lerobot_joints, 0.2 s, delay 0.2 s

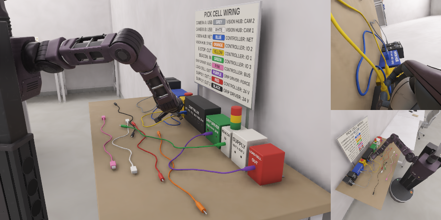R joints 53 110 -112 91 -111 -36 164, 283 -598 38, 48 -45 -75, 86 40 31, 3, tips 15 27 90, 16 48 91, 6 38 53, -9 37 47, -18 35 42. Torso joints 659. Base. Camera -829 -711 417, 94 15 -30, 15 -99 -2
{"j1.pos": 53.3, "j2.pos": 110.0, "j3.pos": -111.9, "j4.pos": 91.0, "j5.pos": -111.1, "j6.pos": -36.0, "j7.pos": 164.4, "grip.pos": 3, "thumb_x.pos": 14.7, "thumb_y.pos": 27.4, "thumb_z.pos": 90.3, "index_x.pos": 16.0, "index_y.pos": 47.7, "index_z.pos": 91.3, "middle_x.pos": 5.6, "middle_y.pos": 37.8, "middle_z.pos": 52.7, "ring_x.pos": -8.5, "ring_y.pos": 36.5, "ring_z.pos": 46.9, "little_x.pos": -18.2, "little_y.pos": 35.2, "little_z.pos": 42.4, "t1.pos": 659.1, "forward.pos": 0.0, "left.pos": 0.0, "turn_left.pos": 0.0}

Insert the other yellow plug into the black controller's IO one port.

{"j1.pos": 52.8, "j2.pos": 108.7, "j3.pos": -111.3, "j4.pos": 88.4, "j5.pos": -111.3, "j6.pos": -36.0, "j7.pos": 166.2, "grip.pos": 0, "thumb_x.pos": 15.4, "thumb_y.pos": 32.6, "thumb_z.pos": 88.3, "index_x.pos": 16.7, "index_y.pos": 42.6, "index_z.pos": 88.5, "middle_x.pos": 5.6, "middle_y.pos": 37.9, "middle_z.pos": 53.0, "ring_x.pos": -8.7, "ring_y.pos": 36.7, "ring_z.pos": 46.9, "little_x.pos": -17.6, "little_y.pos": 34.4, "little_z.pos": 43.0, "t1.pos": 659.1, "forward.pos": -0.1, "left.pos": -0.1, "turn_left.pos": 0.0}
